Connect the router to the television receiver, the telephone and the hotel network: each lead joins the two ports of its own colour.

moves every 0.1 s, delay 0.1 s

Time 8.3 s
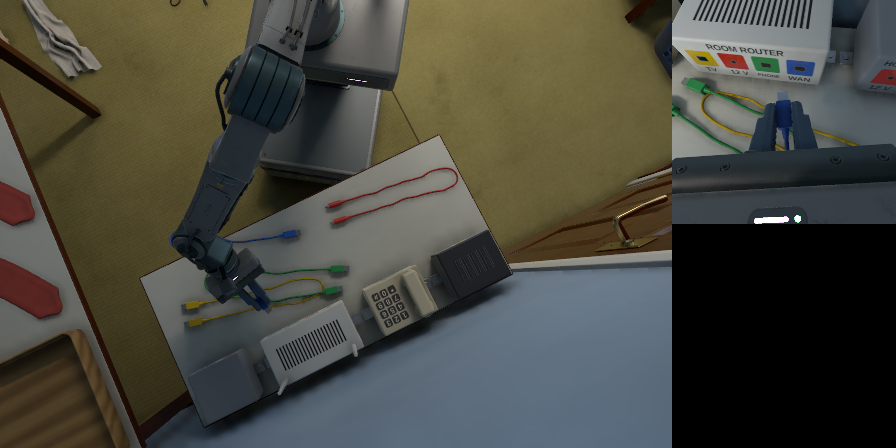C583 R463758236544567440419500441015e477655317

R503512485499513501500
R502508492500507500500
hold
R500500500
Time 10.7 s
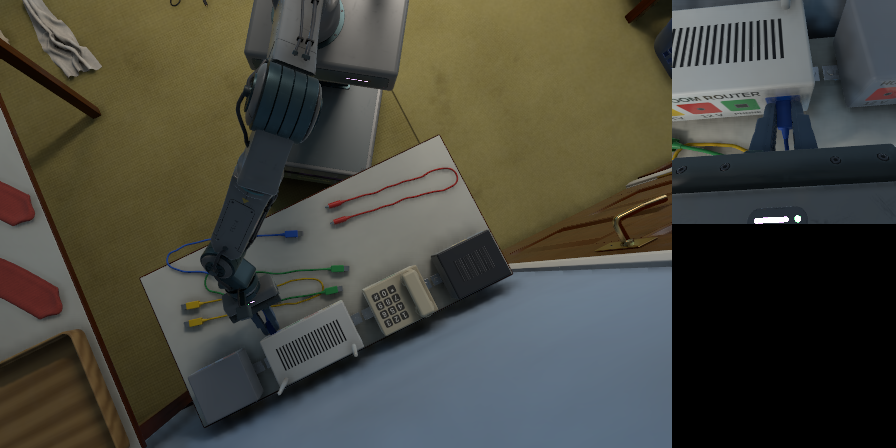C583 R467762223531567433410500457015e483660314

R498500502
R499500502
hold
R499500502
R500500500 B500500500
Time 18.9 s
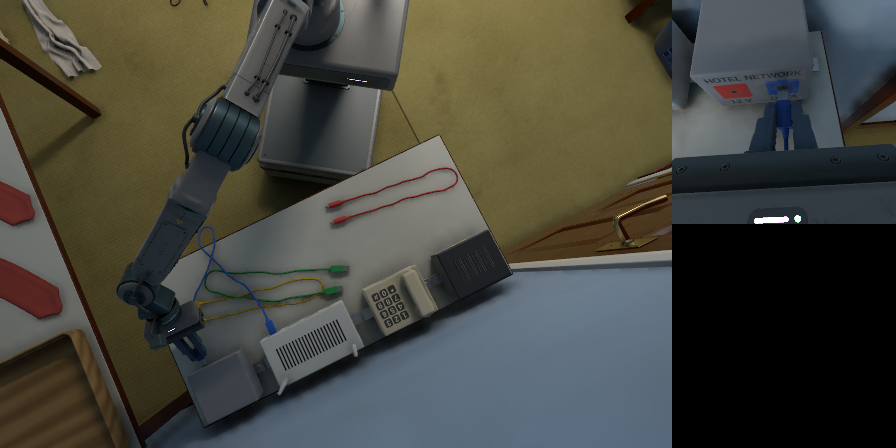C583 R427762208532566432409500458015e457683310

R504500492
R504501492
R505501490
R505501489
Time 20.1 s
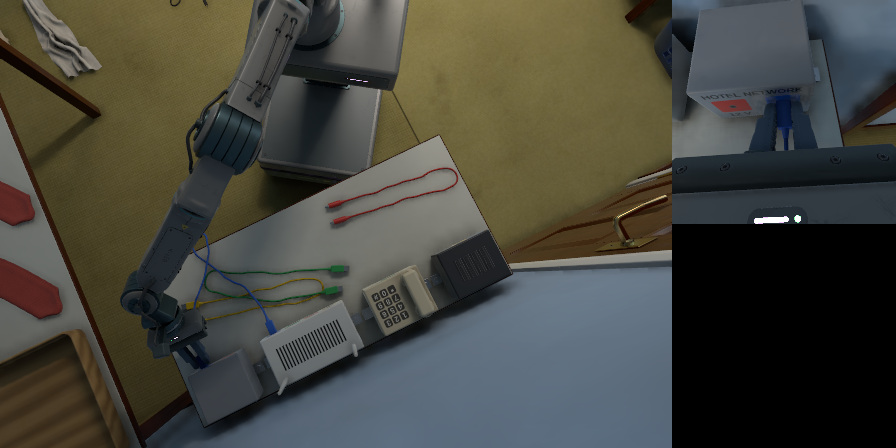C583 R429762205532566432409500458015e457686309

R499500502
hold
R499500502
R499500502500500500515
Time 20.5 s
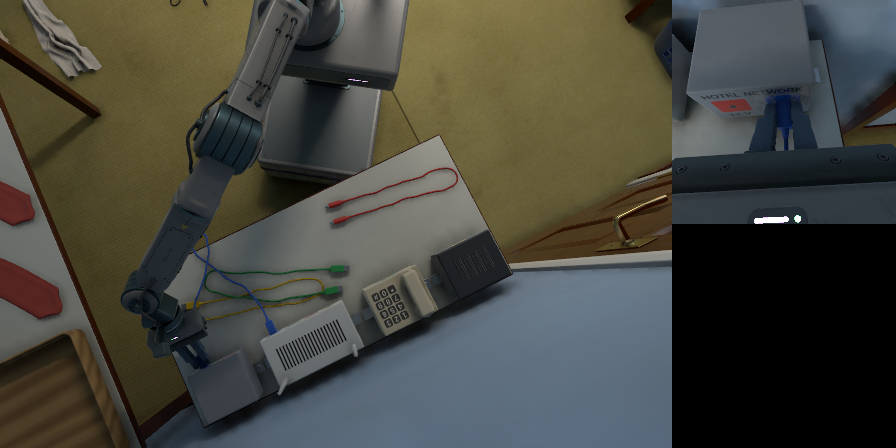C583 R429762205532565431409500458015e457686309

hold
hold
hold
R500499501
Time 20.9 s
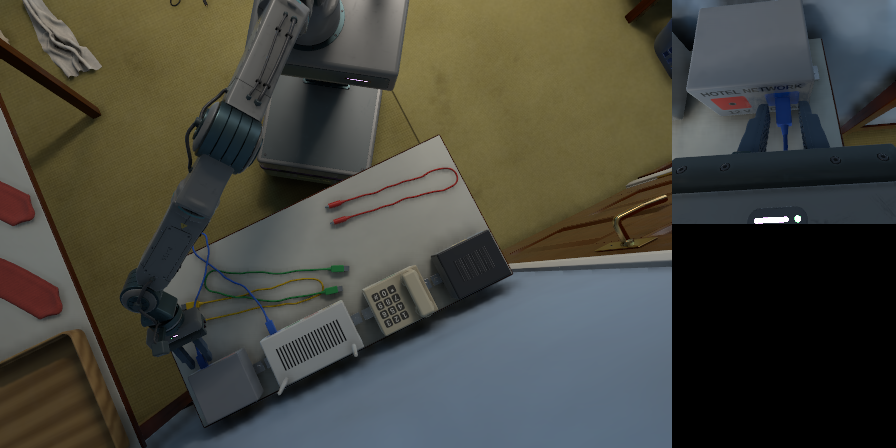C583 R428762205532565431409500458030e457685309

R501491508500497500500
R503483516500494500509
R508479524501489500500
R516481528501484500507
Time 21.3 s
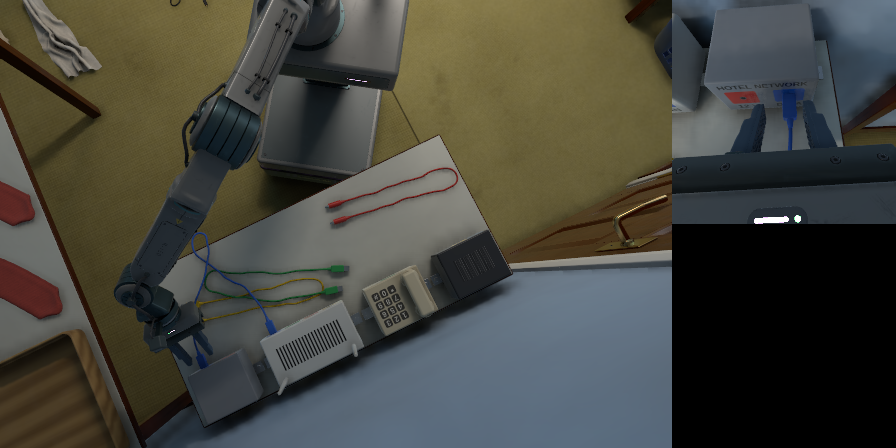C583 R429758210535565433412500453039e457681310

R524485528501482500500
R530489527500481500507
R534493526500480500500
R535496525501480500507
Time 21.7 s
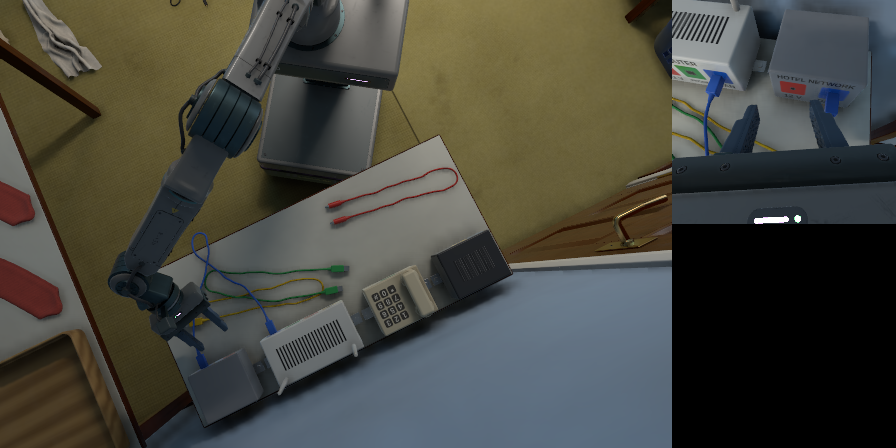C583 R439752221551566444426499432053e459672312

R536497523501480500500
R537499522501480500507e514495499
R537500521500481500500e515496498
R537502521500481500506
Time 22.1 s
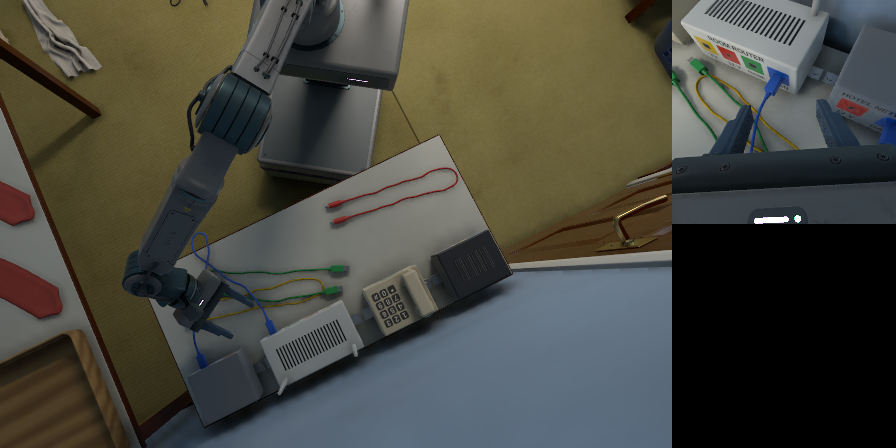C583 R454751230564566461448499415067e463668313

R537502520501481500500
R537504519501480500505
R538505518500480500500
R538506518500481500500
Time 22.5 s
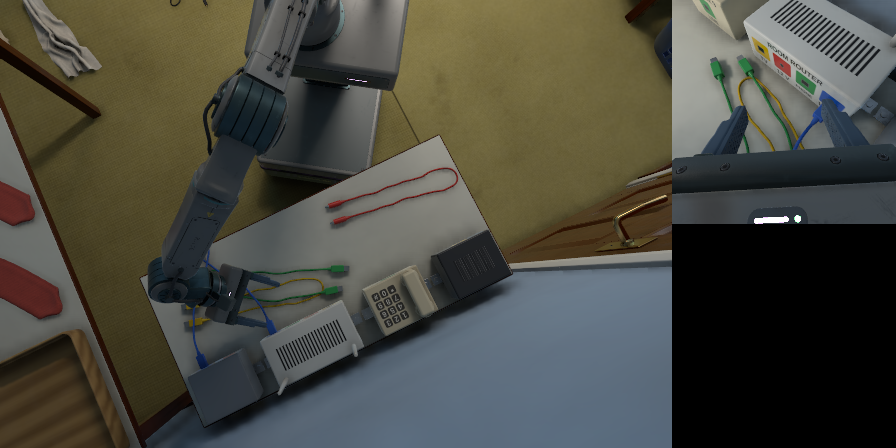C583 R469752238572567480473499404078e470667312

R538506518501481500500
R537508518501481500500
R536510517501481500500
R535511516500482500500
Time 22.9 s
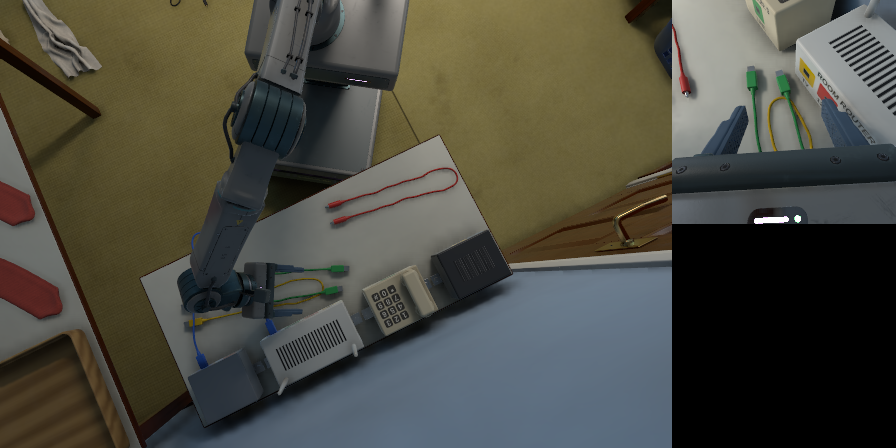C583 R485755246575567500500500400078e476668310

R528513512500485500500
R520513508500489500500
R509509505500494500500
R504503502
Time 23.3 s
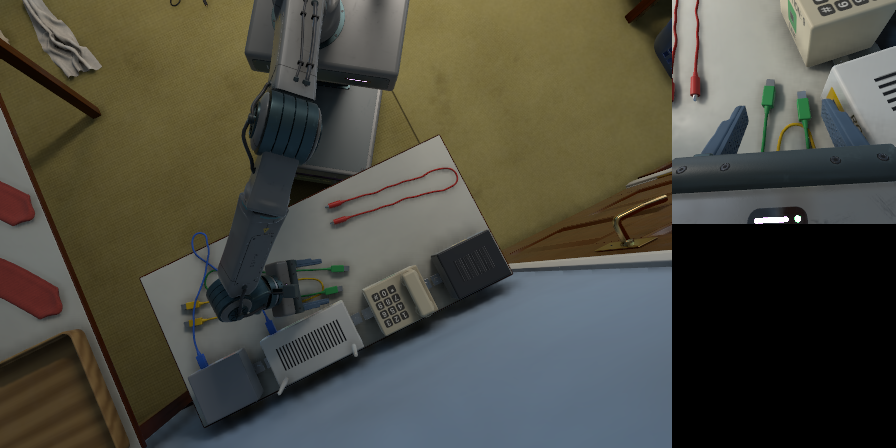C583 R495760250573567514518500402078e482671309

hold
hold
R502508500
R505515501
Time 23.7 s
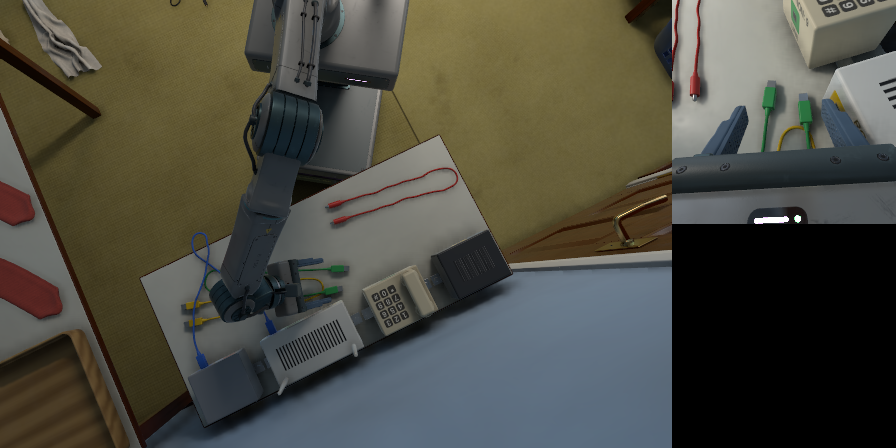C583 R496761250573567515520499402078e483672308

R505518502501500500500
R503515501
R501512500
R500509500
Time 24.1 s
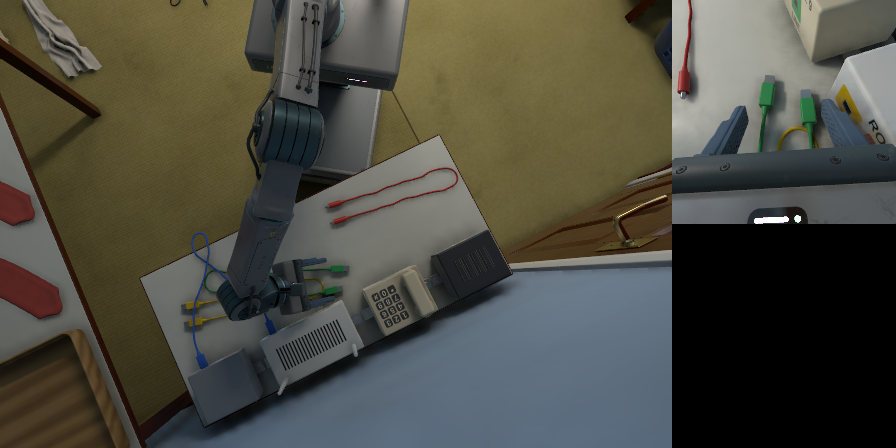C583 R498767251573567515520500402078e483676307

R500506500
hold
hold
R500499500500500500460
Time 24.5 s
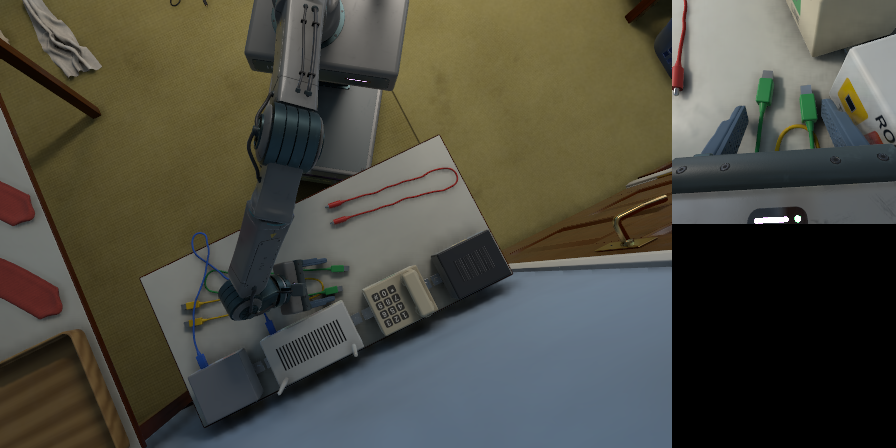C583 R498770251573567515520500402078e483677307

R500499500500500500460
R500500500500500500460
R499500501500500500461
hold
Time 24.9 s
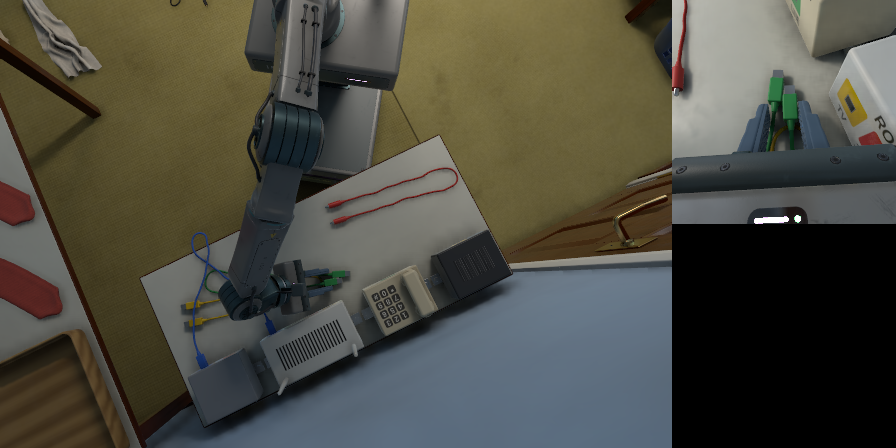C583 R498769251573567515520500402017e483677307

hold
hold
R501500499
hold
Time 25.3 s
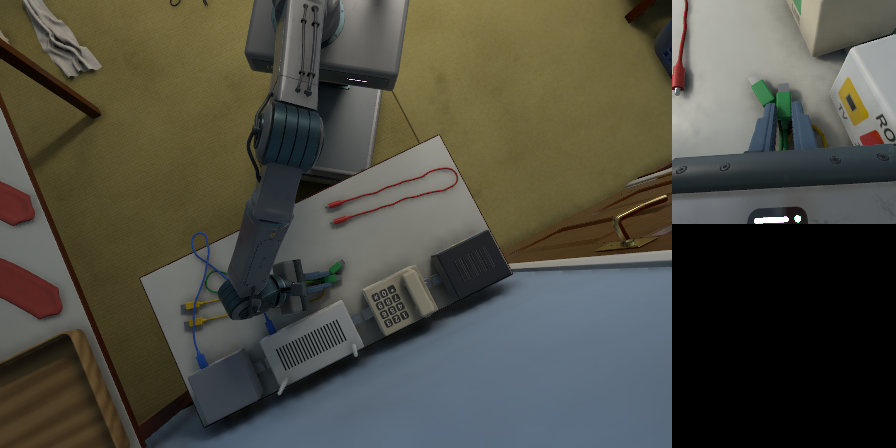C583 R498769251573567515520500402015e483677307

hold
hold
hold
hold
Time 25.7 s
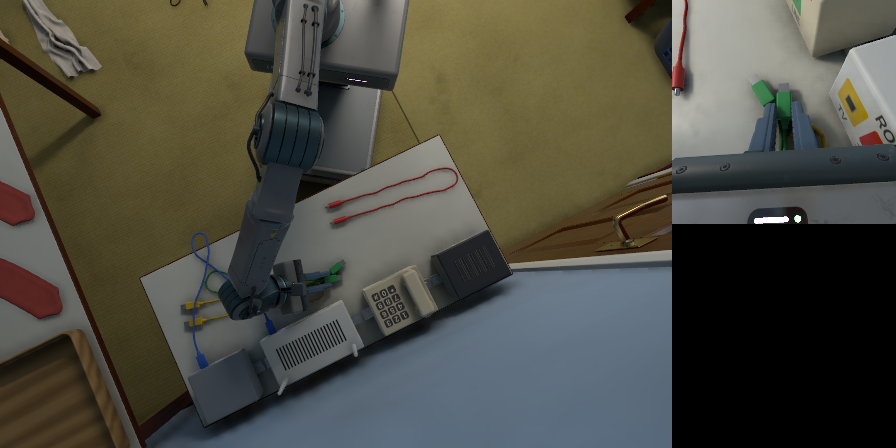C583 R498769251573567515520500402015e483677307

hold
hold
hold
hold
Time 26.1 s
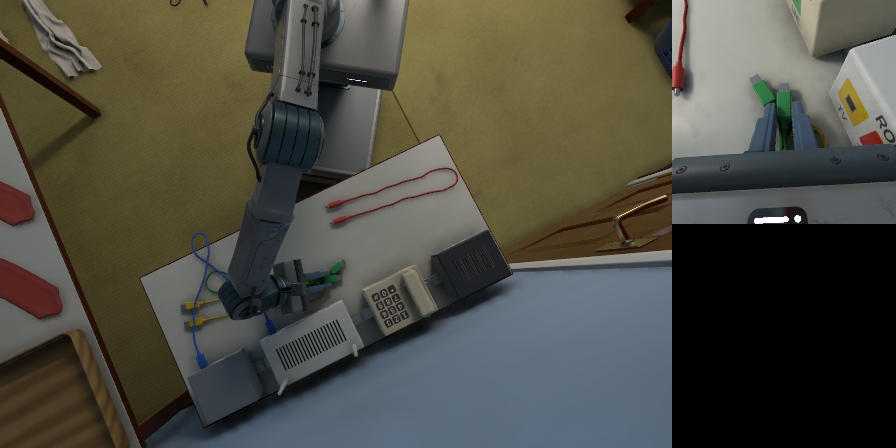C583 R498769251573567515520500402015e483677307

hold
hold
hold
hold
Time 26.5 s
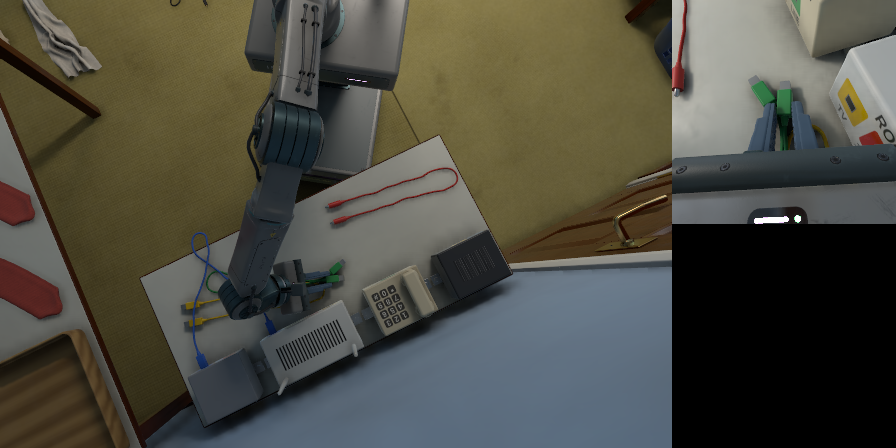C583 R498769251573567515520500402015e483677307

hold
R500500500
R500499500500500500500
R500491501500503500500
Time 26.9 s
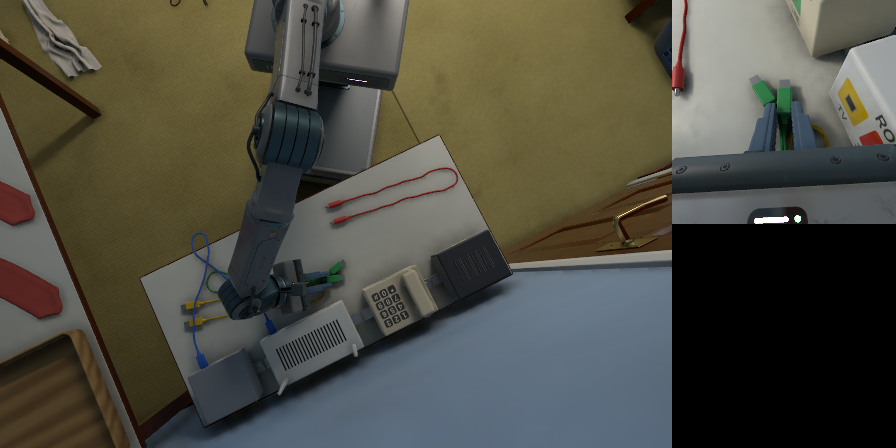C583 R498769251573567515520500402015e483677307

R501482503500508500500
R504479506499513500500
R508482508500517500500e511465514
R511486509500519500500e513465516
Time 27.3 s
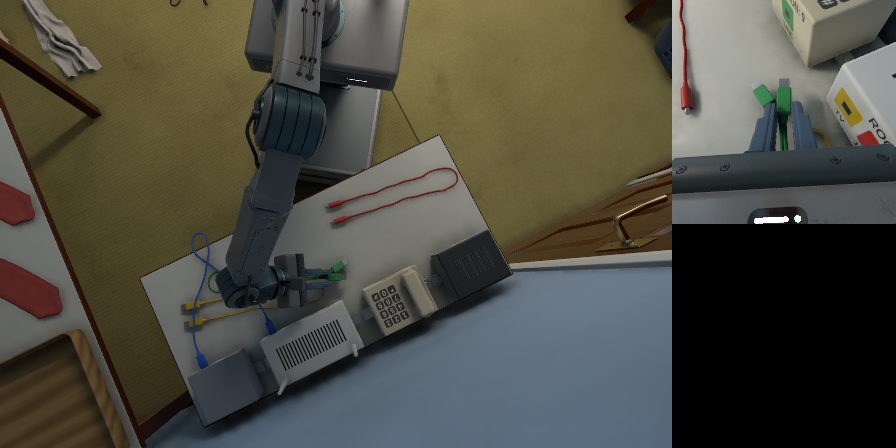C583 R499763253574567504506500400015e484669310

R513488510500520500500e513466518
R514491511500520500500e512468519
R516492511500520500500e512471519
R517494510500520500500e512473519
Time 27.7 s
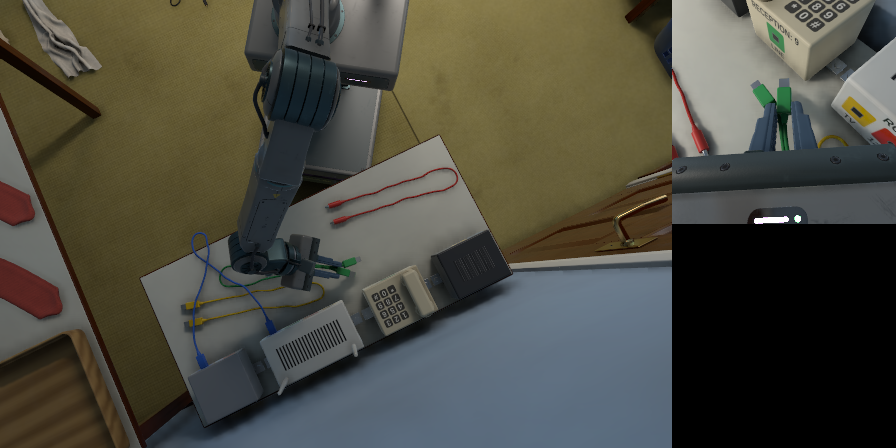C583 R504758257573567483478500403015e490655317

R517495510500520500500e513476518
R516497510500520500500e513479518
R517498510500520500500e514481517
R518499510499520500500e516484517
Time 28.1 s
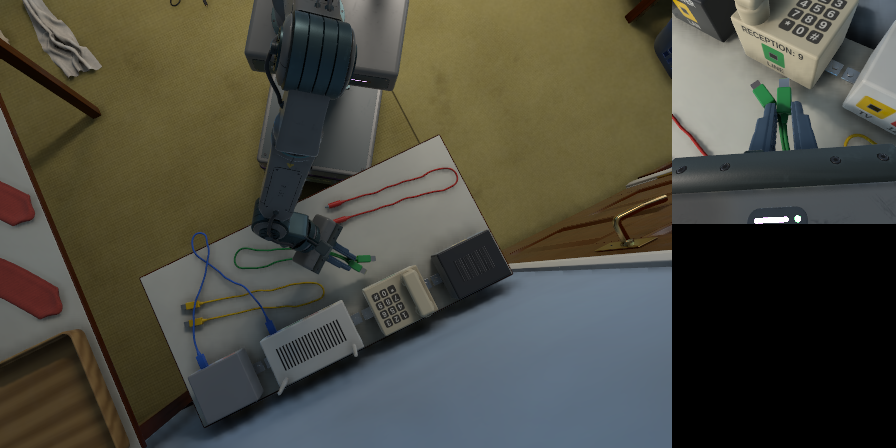C583 R511757261565567463451500413015e495645324

R518500509499520500500
R518502507500521500500
R518503505500521500500
R518505503500520500500
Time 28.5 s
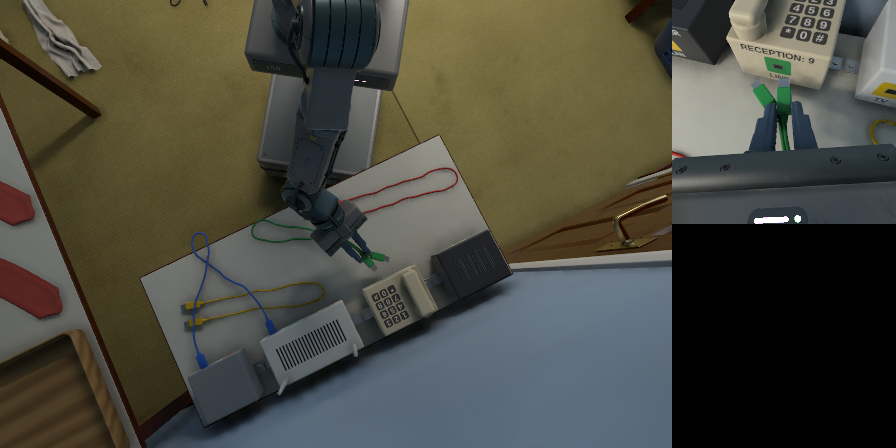C583 R519757264551567446427500431015e502639331

R517507500500519500500
R514508496500517500500
R510508494499513500500e530509504
R505505495499507500500e521507502
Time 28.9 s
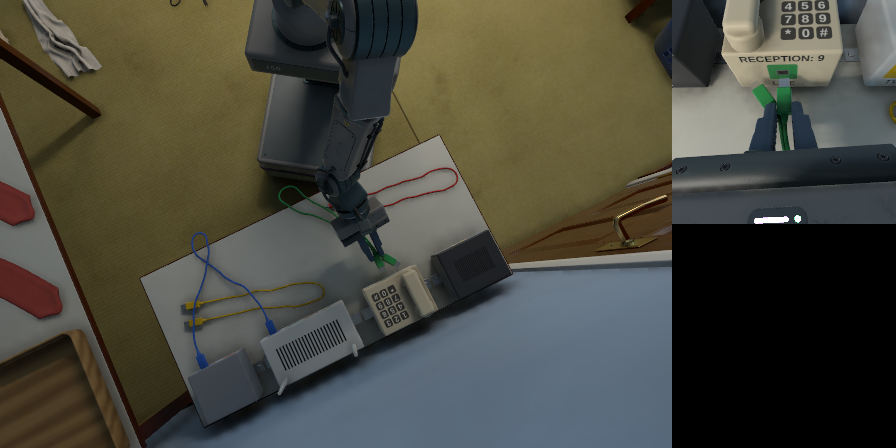C583 R526760264536567435412500452015e514639334

R502502497
hold
hold
hold
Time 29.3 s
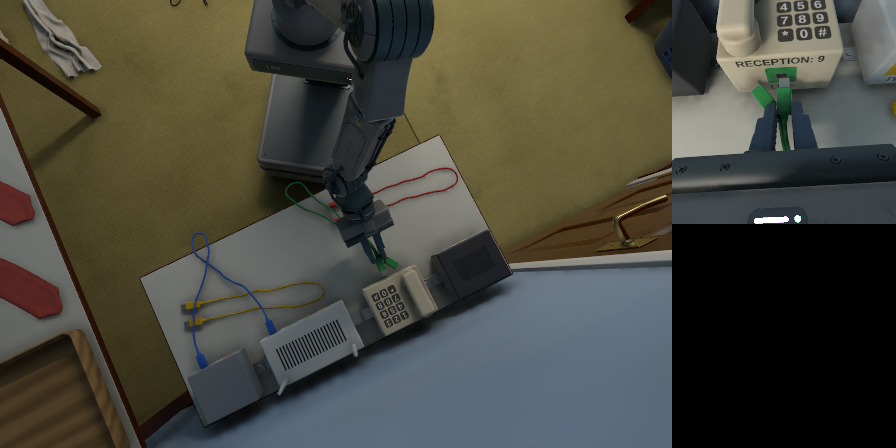C583 R526761263533567433411500455015e519641335

hold
R501500500
R503501498500499499500
R504501495
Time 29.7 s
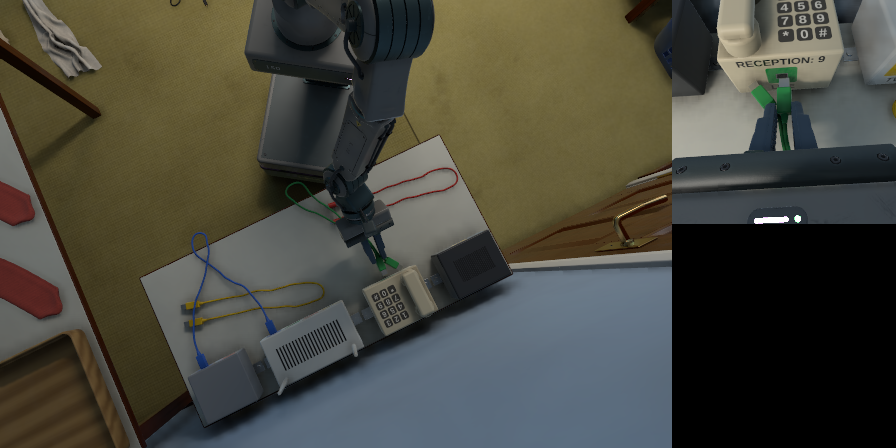C583 R527761263533567433411500455015e519641335

R504500492500499500500
R502500494
R501500497
hold
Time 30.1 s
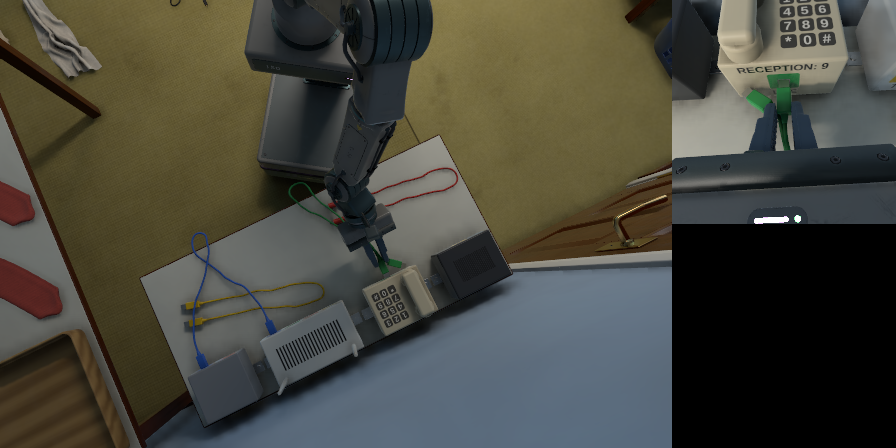C583 R528762261534567434411500454015e519642334

hold
R499500501
R498500505
R497498506
R498497503
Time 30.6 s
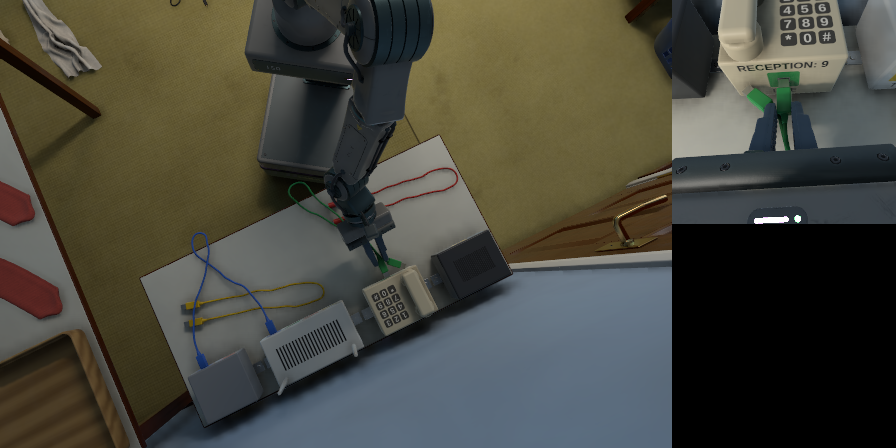C583 R527762262535567434411500454015e519642334

R501498496
R504499492
hold
R502499497
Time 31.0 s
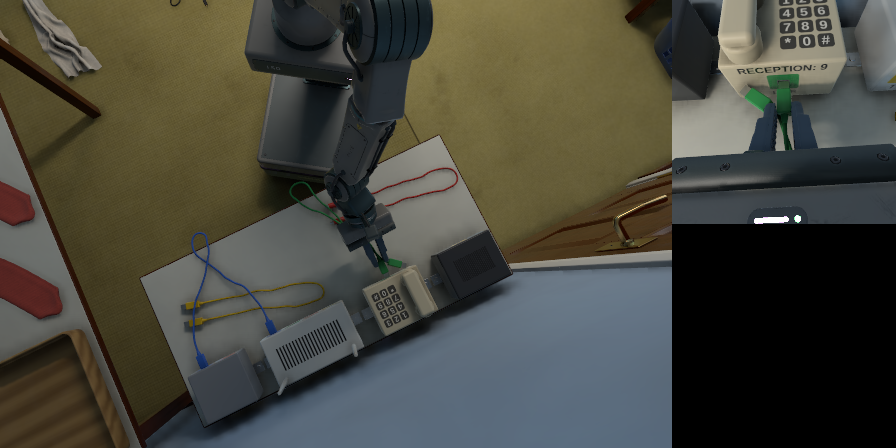C583 R528761261534567434411500454015e519641334

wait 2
R502500495
R503500493
R505500490
R506500488
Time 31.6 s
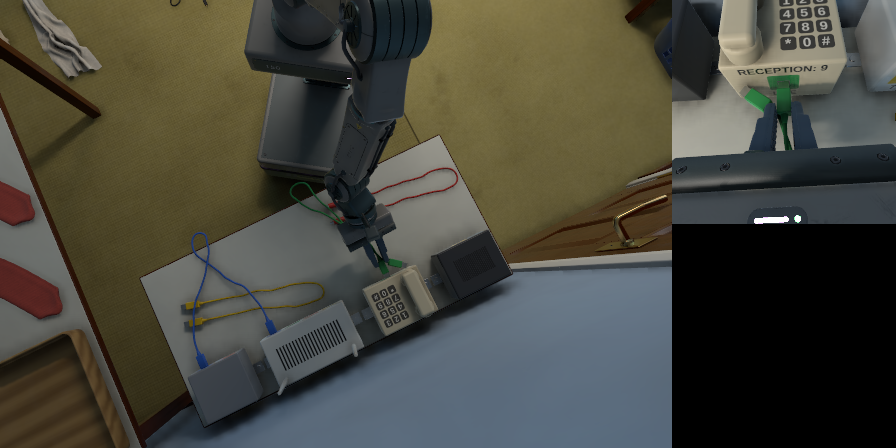C583 R528761261534567435411500454015e518641334

R506501489
R506500488498500499500
hold
hold
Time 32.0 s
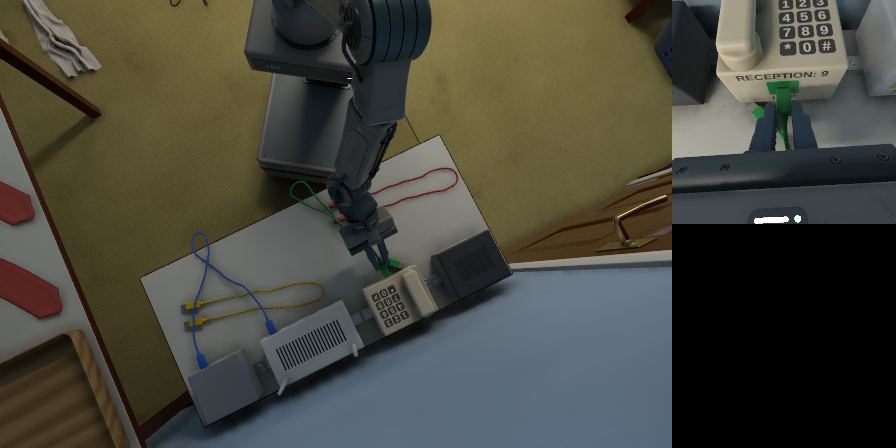C583 R528761259534568435411500454015e519642333

R503499496
R501499498
R500499501
R499498504
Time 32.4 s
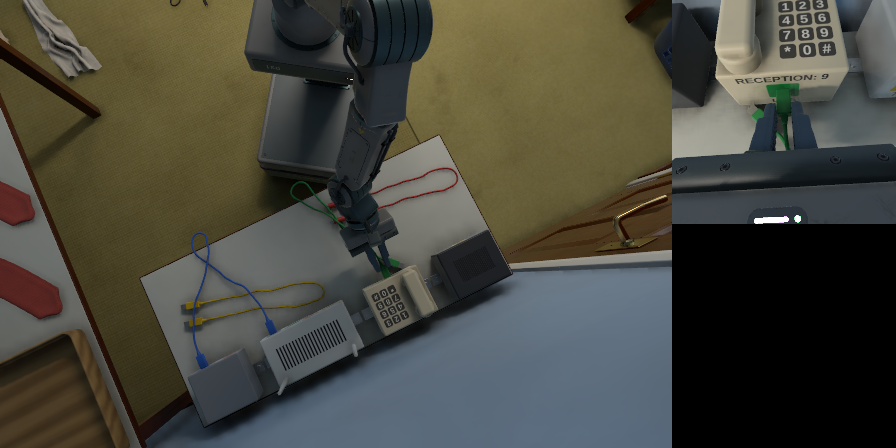C583 R529761258534567434411500454015e519642333

hold
R499498504
hold
hold
R500499501500500500500
